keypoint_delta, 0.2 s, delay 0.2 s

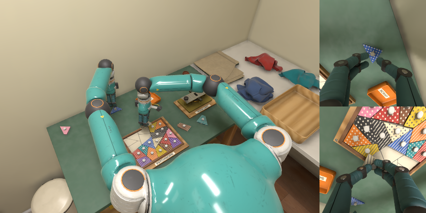R -77 813 654, -1 100 -5, -26 -5 -97, 4, tips 0 -10 144, 12 11 146, -12 10 146. L -263 820 798, 0 100 -5, -6 5 100, 16, tips 0 17 146, 12 -16 146, -12 -16 146. Base. Camera 882, -1 73 68, 100 1 0

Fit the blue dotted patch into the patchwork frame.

R495514480503501493489501511t500505498i500497499m500495498 Lt500500500i500500500m500501500 B500500500
